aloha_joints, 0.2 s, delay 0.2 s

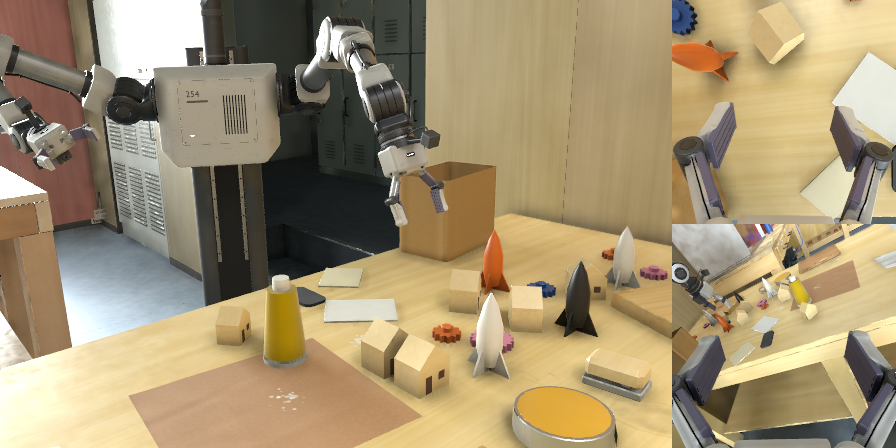R joints 151 59 133 111 -39 11, 535 -272 1067, 78 62 -7, 54 -72 -44, 96. L joints 116 8 53 -22 -44 26, 778 380 946, 31 24 -92, 36 -92 -12, 79. Torso joints 624. Camera 1789 80 1225, -95 13 -27, 15 99 -3
[2.019, 0.137, 0.932, -0.379, -0.764, 0.449, 0.82, 2.639, 1.024, 2.325, 1.929, -0.686, 0.186, 1.00, 0.624]

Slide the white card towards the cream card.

[1.847, 0.021, 0.768, -0.295, -0.670, 0.490, 0.80, 2.638, 1.025, 2.325, 1.926, -0.686, 0.187, 1.00, 0.624]
